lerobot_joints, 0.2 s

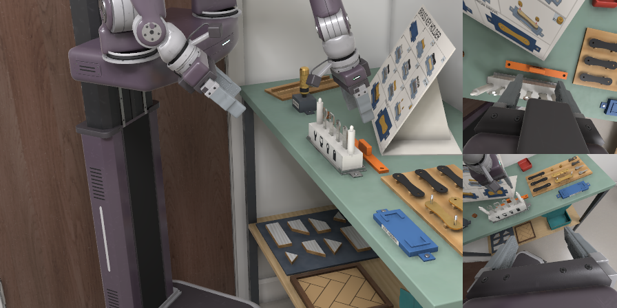R joints 40 -5 46 134 100 44 10, 327 -212 229, 58 40 -71, 54 -84 -3, 94. L joints -23 49 6 99 134 -27 -71, 495 82 124, 22 26 -94, 70 -71 -3, 68. Torso joints 834. Base. Camera 976 -1381 737, -45 79 -43, 88 48 -4
{"right_j1.pos": 39.7, "right_j2.pos": -5.3, "right_j3.pos": 46.1, "right_j4.pos": 133.8, "right_j5.pos": 100.5, "right_j6.pos": 43.9, "right_j7.pos": 9.7, "right_grip.pos": 100, "left_j1.pos": -23.1, "left_j2.pos": 48.8, "left_j3.pos": 6.3, "left_j4.pos": 99.3, "left_j5.pos": 134.1, "left_j6.pos": -26.7, "left_j7.pos": -71.0, "left_grip.pos": 72, "t1.pos": 834.5, "forward.pos": 0.0, "left.pos": 0.0, "turn_left.pos": 0.0}

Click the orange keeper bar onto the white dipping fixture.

{"right_j1.pos": 39.7, "right_j2.pos": -5.4, "right_j3.pos": 46.1, "right_j4.pos": 133.9, "right_j5.pos": 100.4, "right_j6.pos": 43.9, "right_j7.pos": 9.6, "right_grip.pos": 100, "left_j1.pos": -19.1, "left_j2.pos": 53.6, "left_j3.pos": 5.5, "left_j4.pos": 97.4, "left_j5.pos": 140.9, "left_j6.pos": -22.3, "left_j7.pos": -81.3, "left_grip.pos": 72, "t1.pos": 834.6, "forward.pos": -0.1, "left.pos": 0.1, "turn_left.pos": 0.0}
